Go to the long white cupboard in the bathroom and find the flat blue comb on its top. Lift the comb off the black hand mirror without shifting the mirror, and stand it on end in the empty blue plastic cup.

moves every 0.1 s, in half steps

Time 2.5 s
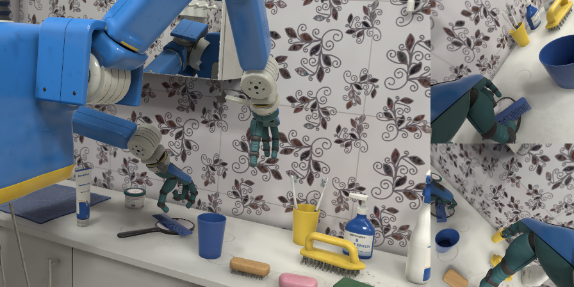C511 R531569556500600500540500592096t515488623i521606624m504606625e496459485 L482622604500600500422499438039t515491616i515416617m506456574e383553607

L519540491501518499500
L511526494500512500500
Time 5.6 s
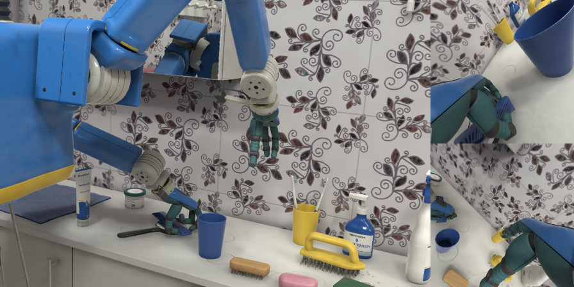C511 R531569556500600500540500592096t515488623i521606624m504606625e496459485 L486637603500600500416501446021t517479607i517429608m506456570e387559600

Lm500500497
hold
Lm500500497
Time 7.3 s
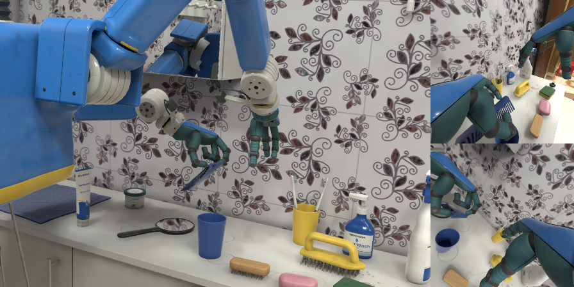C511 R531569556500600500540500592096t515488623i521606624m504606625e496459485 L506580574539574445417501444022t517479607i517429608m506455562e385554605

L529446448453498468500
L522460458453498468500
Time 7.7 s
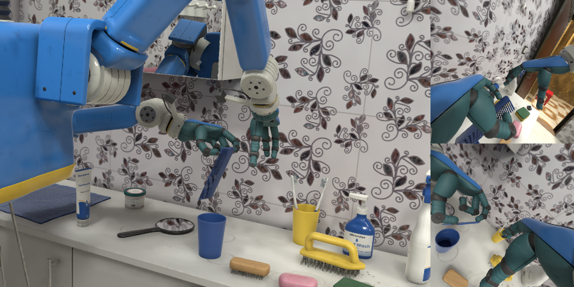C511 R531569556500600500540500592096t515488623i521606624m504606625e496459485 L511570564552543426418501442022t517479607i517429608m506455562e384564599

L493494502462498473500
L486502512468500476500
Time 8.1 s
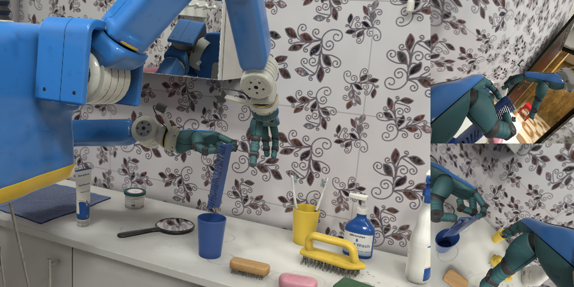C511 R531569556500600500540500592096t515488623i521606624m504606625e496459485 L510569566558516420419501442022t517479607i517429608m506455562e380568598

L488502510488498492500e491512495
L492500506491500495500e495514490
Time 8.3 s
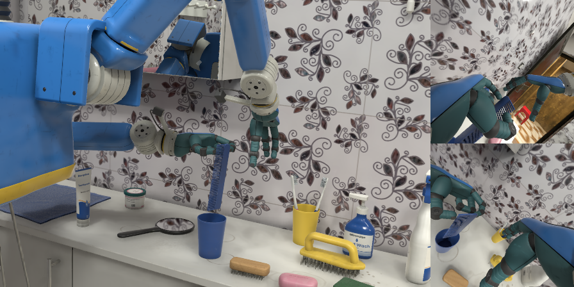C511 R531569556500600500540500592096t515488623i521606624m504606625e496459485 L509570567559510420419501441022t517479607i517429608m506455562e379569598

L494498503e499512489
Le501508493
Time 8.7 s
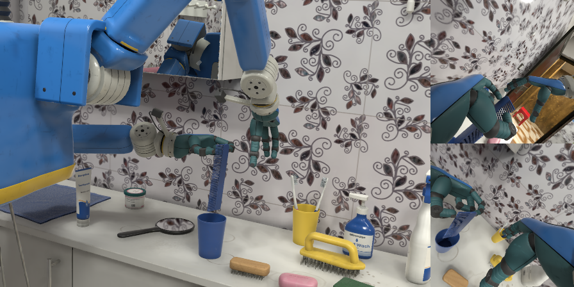C511 R531569556500600500540500592096t515488623i521606624m504606625e496459485 L509570568559508419419500441022t517479607i517429608m506455562e378571597

hold
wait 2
L496496496
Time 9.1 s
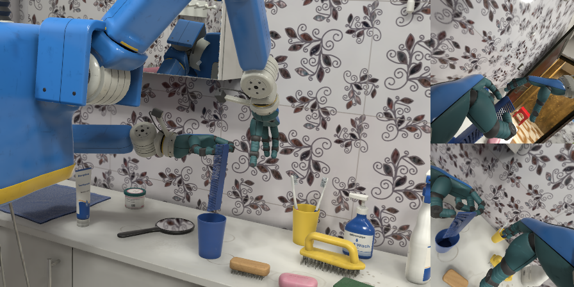C511 R531569556500600500540500592096t515488623i521606624m504606625e496459485 L509570568559508419419500441022t517479607i517429608m506455562e378570597

hold
hold
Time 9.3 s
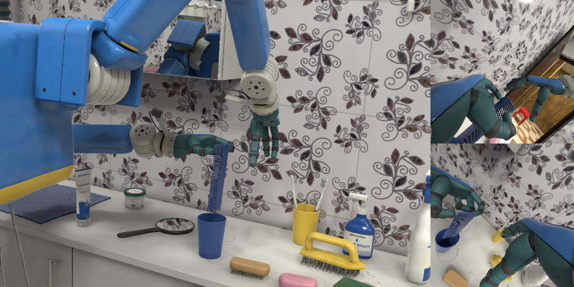C511 R531569556500600500540500592096t515488623i521606624m504606625e496459485 L509570568559508419419500441022t517479607i517429608m506455562e378570597

hold
L497512500501498501500
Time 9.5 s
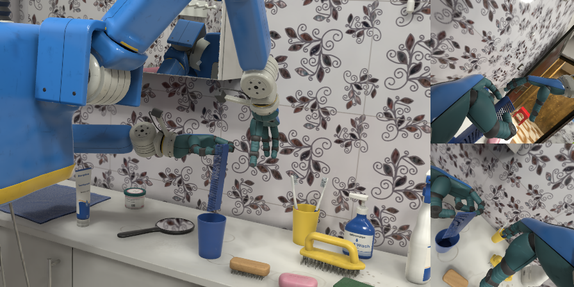C511 R531569556500600500540500592096t515488623i521606624m504606625e496459485 L509570568559508419419500441022t517479607i517429608m506455562e378570597

L499530499503498503500
L500552497503498503500
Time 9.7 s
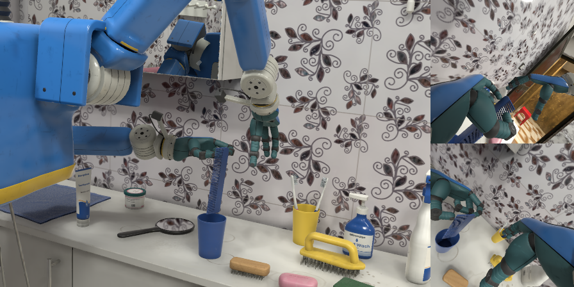C511 R531569556500600500540500592096t515488623i521606624m504606625e496459485 L509573568559510420420500441022t517479607i517429608m506455562e378572596

L500568494504498501500
L500578494504498501500
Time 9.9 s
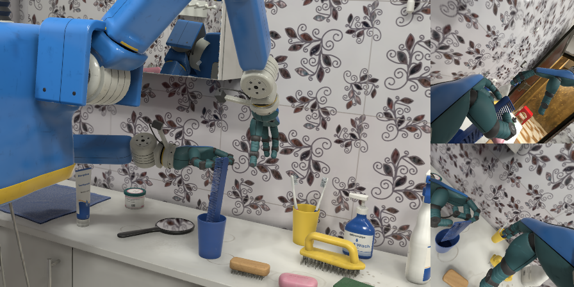C511 R531569556500600500540500592096t515488623i521606624m504606625e496459485 L509580568559511420420500440022t517479607i517429608m506455562e378577590

L500576494e511536440
L501568496501500501500e513522455
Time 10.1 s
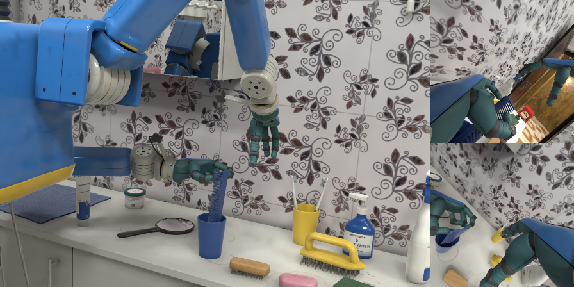C511 R531569556500600500540500591096t515488623i521606624m504606625e496459485 L510589567560512421420500440022t517479607i517429608m506455562e379581584

L500556497e513512468
L499538499e510508477
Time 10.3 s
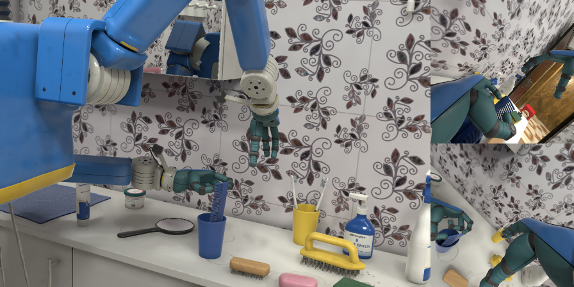C511 R531569556500600500540500592096t515488623i521606624m504606625e496459485 L510595567559512421420500440022t517479607i517429608m506455562e380583580

L497524497e508504485
L497514497e507500495
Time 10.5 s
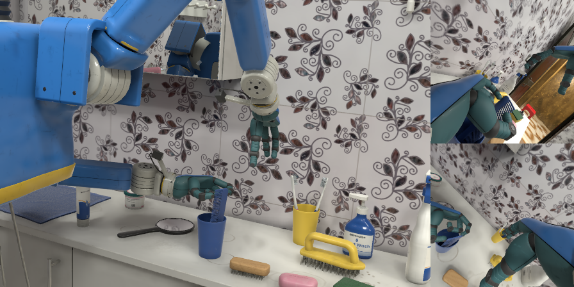C511 R531569556500600500540500592096t515488623i521606624m504606625e496459485 L510598567560512421420500440022t517479607i517429608m506455562e380583578

L499506499e504496501
Le504494504
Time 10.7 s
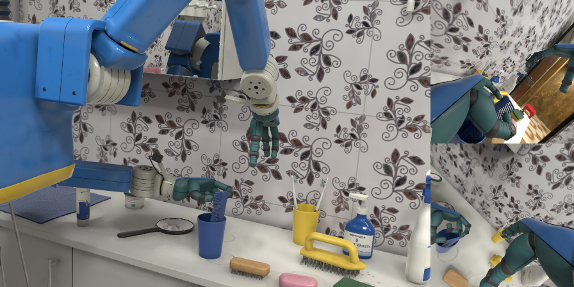C511 R531569556500600500540500592096t515488623i521606624m504606625e496459485 L510599567560512421420500440022t517479607i517429608m506455562e381583579

L497498500
hold
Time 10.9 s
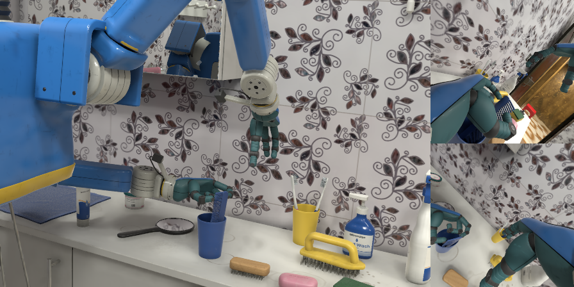C511 R531569556500600500540500592096t515488623i521606624m504606625e496459485 L510600567560512421420500440022t517479607i517429608m506455562e381583579

hold
hold
Lt500496499i501505498
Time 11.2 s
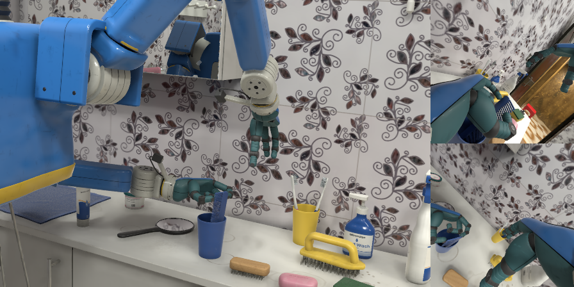C511 R531569556500600500540500592096t515488623i521606624m504606625e496459485 L510600567560512421420500440022t517479607i517429608m506455562e381583579

Lt499500500i500501500
Lt500502500i500498500
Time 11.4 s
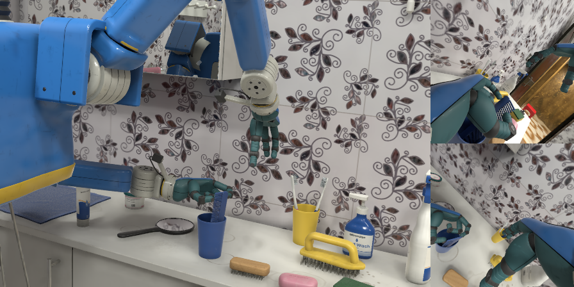C511 R531569556500600500540500592096t515488623i521606624m504606625e496459485 L510600567560512421420500440022t517479607i517429608m506455562e381583579

Lt498504500i499495500
Lt499509504i498488504m500501503
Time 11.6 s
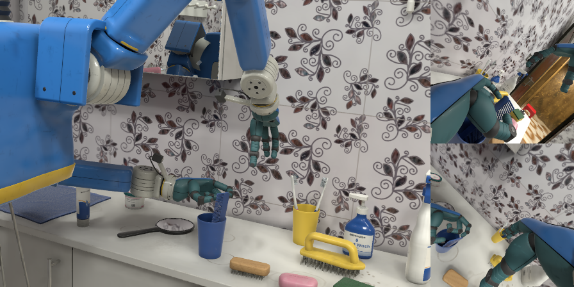C511 R531569556500600500540500592096t515488623i521606624m504606625e496459485 L510600567560512421420500440026t516482607i517426609m506455563e381583579

Lt499510509i499490507m500501507
Li499494506m500502507
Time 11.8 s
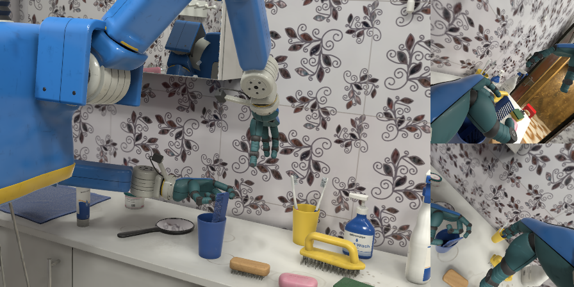C511 R531569556500600500540500592096t515488623i521606624m504606625e496459485 L510600567560512421420500440037t515489614i516418614m506457567e381583579

Lt499503504i500497504m500500506
Lm500500505
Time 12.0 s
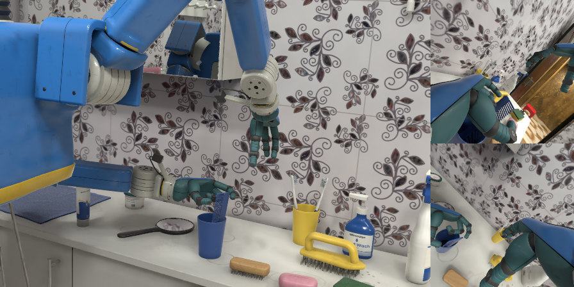C511 R531569556500600500540500592096t515488623i521606624m504606625e496459485 L510600567560512421420500440039t515491616i515416616m506457571e381583579

Li500499501
hold
Lm500500501
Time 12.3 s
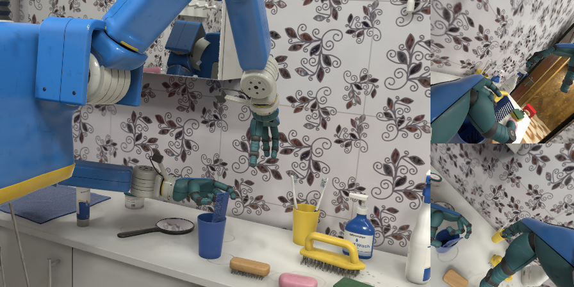C511 R531569556500600500540500592096t515488623i521606624m504606625e496459485 L510600567560512421420500440039t515490616i516416617m506457573e381583579

L497492497
L497486497e499490516
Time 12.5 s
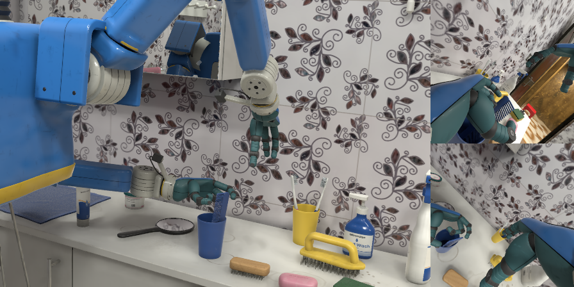C511 R531569556500600500540500592096t515488623i521606624m504606625e496459485 L510599567560512421420500440039t515490616i516416617m506457574e381583579

L497474497
L494460497
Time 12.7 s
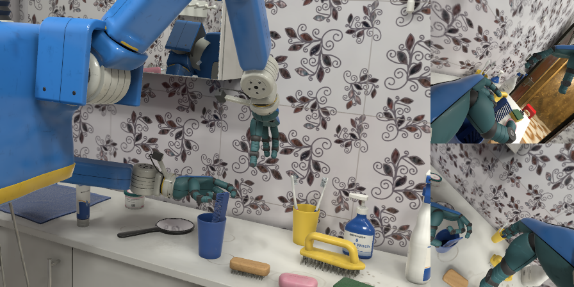C511 R531569556500600500540500592096t515488623i521606624m504606625e496459485 L510597567560513421420500440039t515490616i516416617m506457574e380581582

L487442496
L474430498
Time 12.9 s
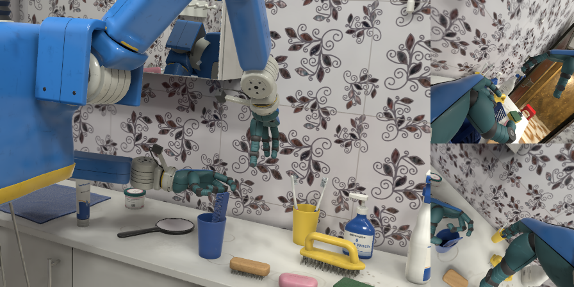C511 R531569556500600500540500592096t515488623i521606624m504606625e496459485 L509592566560513421420500440039t515490616i516416617m506457574e379579587

L463432502
L456442503
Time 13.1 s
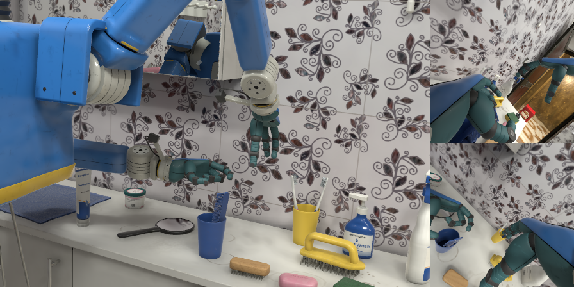C511 R531569556500600500540500592096t515488623i521606624m504606625e496459485 L506585566560513421420500440039t515490616i516416617m506457574e376573596

L459456503
L466468502
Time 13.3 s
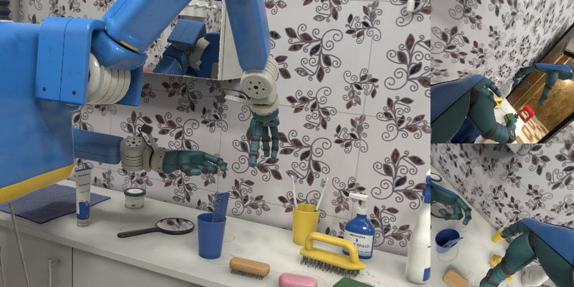C511 R531569556500600500540500592096t515488623i521606624m504606625e496459485 L502581567560513421420500440039t515490616i516416617m506457574e372567603

L476480500
L484488499
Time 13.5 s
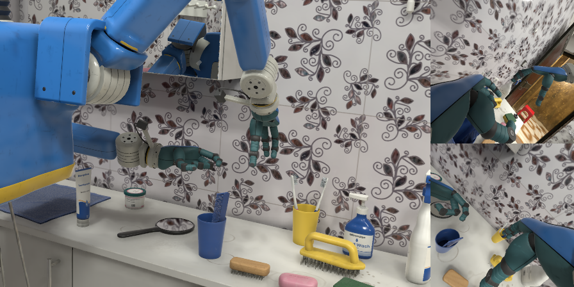C511 R531569556500600500540500592096t515488623i521606624m504606625e496459485 L499579568560513421420500440039t515490616i516416617m506457574e371564606

L490492499
hold
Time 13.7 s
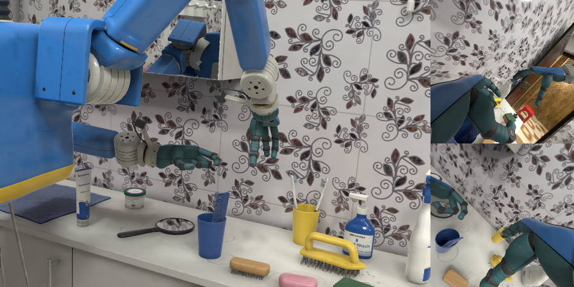C511 R531569556500600500540500592096t515488623i521606624m504606625e496459485 L499578567560512421420500440039t515490616i516416617m506457574e370564606

hold
hold
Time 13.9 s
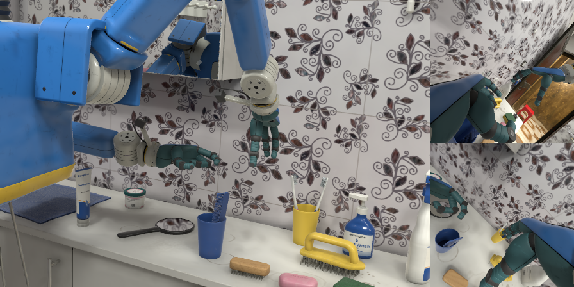C511 R531569556500600500540500592096t515488623i521606624m504606625e496459485 L498578568560512421420500440039t515490616i516416617m506457574e370564606

hold
hold
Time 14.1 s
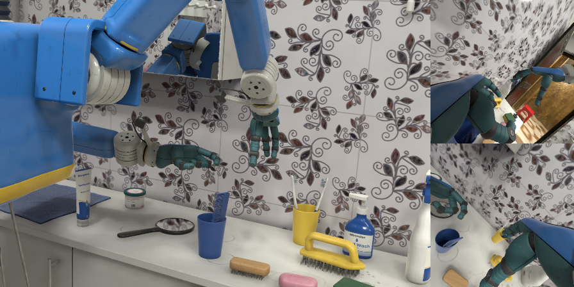C511 R531569556500600500540500592096t515488623i521606624m504606625e496459485 L498578568560512421420500440039t515490616i516416617m506457574e370564606

hold
hold
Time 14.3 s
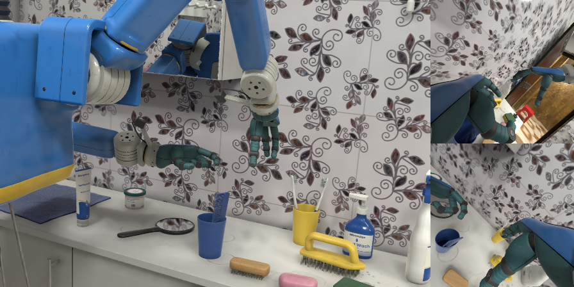C511 R531569556500600500540500592096t515488623i521606624m504606625e496459485 L498578568560512421420500440039t515490616i516416617m506457574e370564606

hold
hold
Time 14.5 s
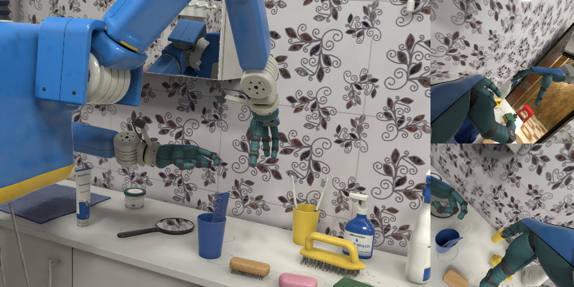C511 R531569556500600500540500592096t515488623i521606624m504606625e496459485 L499578568560512421420500440039t515490616i516416617m506457574e370564606

done
